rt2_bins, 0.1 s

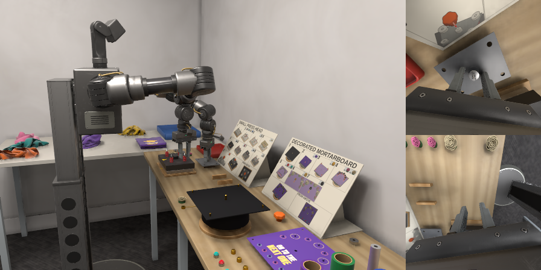R 418 -89 167, 0 0 -100, -95 -31 0, 29. L 617 199 43, 0 0 -100, -62 -78 0, 38. Base. Camera 131 -1496 611, 25 94 -23, 97 -26 1

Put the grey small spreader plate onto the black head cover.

0 128 128 128 128 128 128 189 128 128 128 130 129 128 213 128 128 128
